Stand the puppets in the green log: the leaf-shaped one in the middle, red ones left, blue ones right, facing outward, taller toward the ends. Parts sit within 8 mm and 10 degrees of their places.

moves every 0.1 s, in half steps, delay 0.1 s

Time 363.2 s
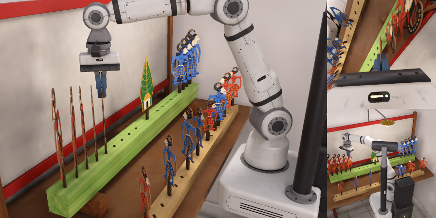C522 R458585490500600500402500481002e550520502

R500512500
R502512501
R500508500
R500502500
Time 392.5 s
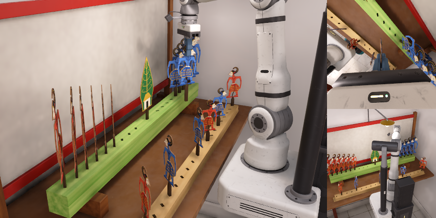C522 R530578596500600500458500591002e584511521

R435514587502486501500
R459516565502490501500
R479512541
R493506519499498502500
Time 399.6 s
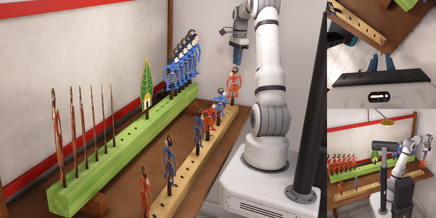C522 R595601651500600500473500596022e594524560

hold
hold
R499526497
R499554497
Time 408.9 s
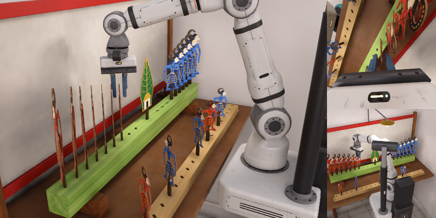C522 R468593514500600500402500481022e559516510

hold
hold
hold
R500484500
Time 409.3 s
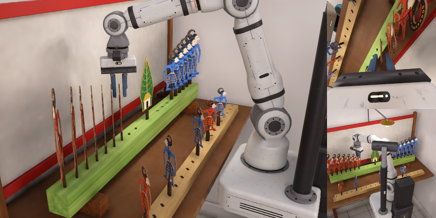C522 R468593514500600500402500481022e559516510

R500468500
R501444498
R502428492
R507428481500498500500
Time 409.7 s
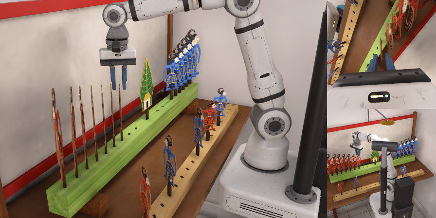C522 R468584514499600500402499481022e560516509

R517440468500496500500
R534466452500492500500
R552492436501490498500
R565522422501488498500
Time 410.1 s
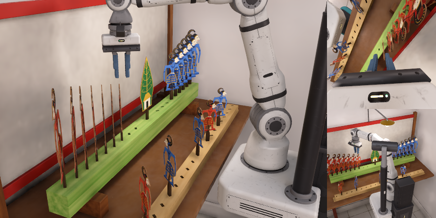C522 R473574506499600500403499477022e565514508

R573544415498486499500
R578558413498486499500
R579562416500488500500
R576564417500488500500
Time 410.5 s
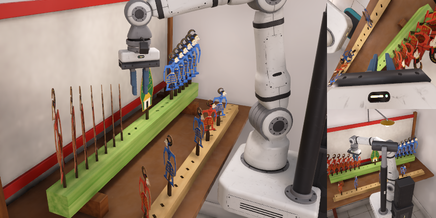C522 R488584488500600501405500468022e577511505

R574562417498488499500
R568558426498488499500
R559552435498490499500
R543538454498492499500
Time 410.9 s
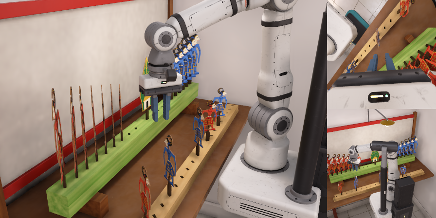C522 R501595473499600501408500460022e585510505

R527522471
R510510487500498500500
hold
R500500500
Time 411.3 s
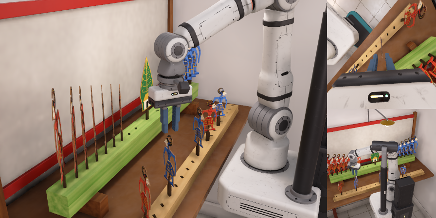C522 R508601465499600501410500457022e587510505

hold
R500504500
R500528500
R500554500
R500566500
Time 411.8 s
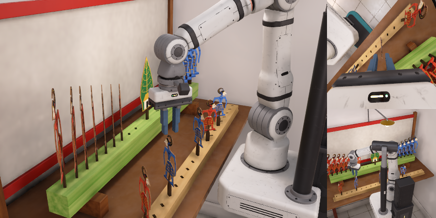C522 R508603465499600500410500457022e586510504

R500562500498498499500
R500538500
R499512502500500500500
R500500500
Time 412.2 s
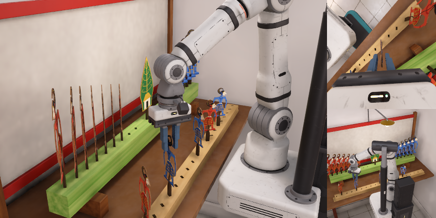C522 R508615465500600500410500456022e581511502

hold
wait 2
R502500501500500500478
R500500500
hold
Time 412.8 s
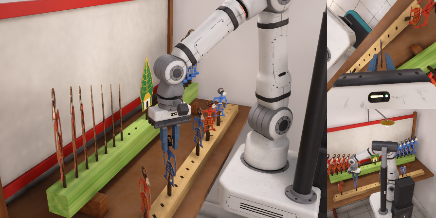C522 R508615465500600500410500456022e581511502

hold
hold
hold
R500492500
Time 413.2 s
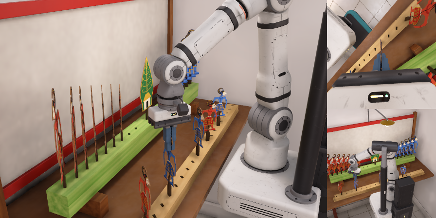C522 R508615465500600500410500456002e581511502

R500478500
R500454500
R499428497
R500418509500502500500
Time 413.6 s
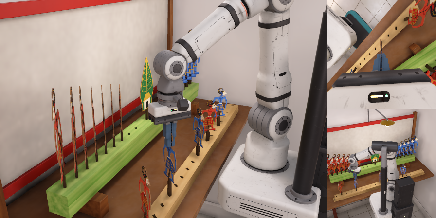C522 R508612465500600500410500456002e583511503

R501424531500510500500
R502440563500520500500
R503454592500528500500
R504468614500534500500
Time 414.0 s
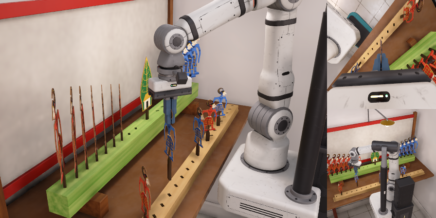C522 R508595472500600500407500463002e590510507

R503476625501538498500
R503480627503540499500
R502482629503540499500
R504484630502540501500
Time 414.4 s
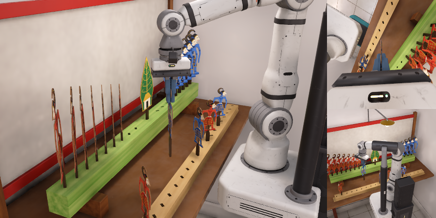C522 R509589497500600499401500489002e599510509

R503484631502540501500
R504484630503540499500
R501486631503540499500
R501486631503540499500
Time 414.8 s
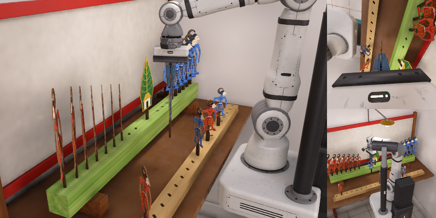C522 R510585524500600499402500518002e600510507

R503484631503540499500
R503486631503540499500
R500486632502540501500
R497488633500540500500
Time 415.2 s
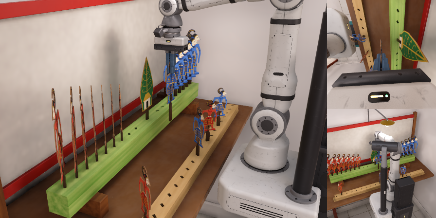C522 R511582551500600499411500546002e593510509

R497490633501538498500
R496494633503538499500
R494500632503540499500
R495506624502538501500
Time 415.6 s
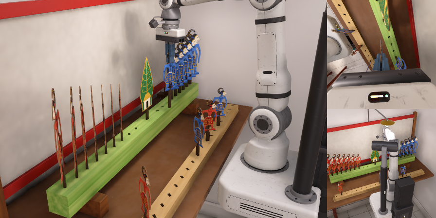C522 R511580579500600499427501569002e581511519

R493514609502532501500
R494516583503524499500
R497514554501516498500
R497508530500508500500
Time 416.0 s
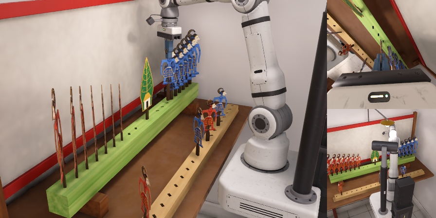C522 R510582601500600500446500584002e572515532

hold
hold
hold
hold
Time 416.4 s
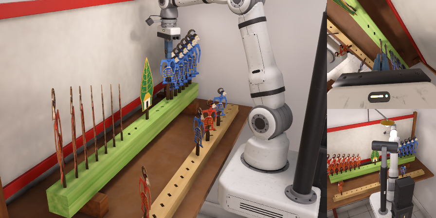C522 R510583605500600500449500586002e570516535

hold
R498502495
R498502490
R499502488
R498500490
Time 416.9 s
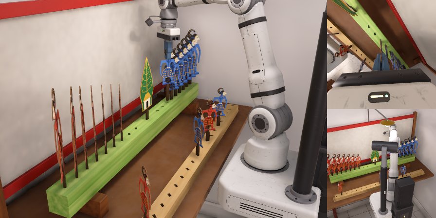C522 R510583605500600500448500586002e571516534

R497502492
R499506493
R500508496
R501510498
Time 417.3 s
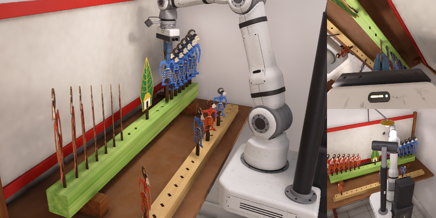C522 R509583603500600500448500586002e571516533

R500512500
R500512500
R500510500
R500510500
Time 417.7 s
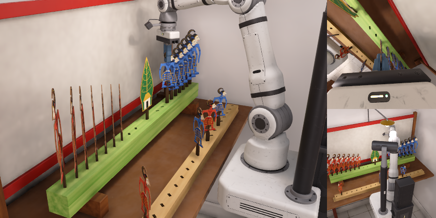C522 R509586602500600500448500586002e571516533

R500512500
R502512501
R502510501
R500510500
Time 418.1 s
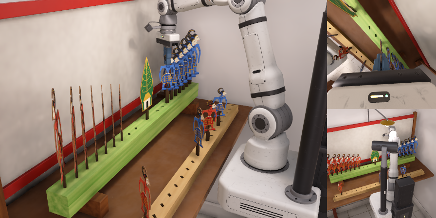C522 R509588602500600500448500586002e571516533

R500512500
R500512500
R500510500
R500510500
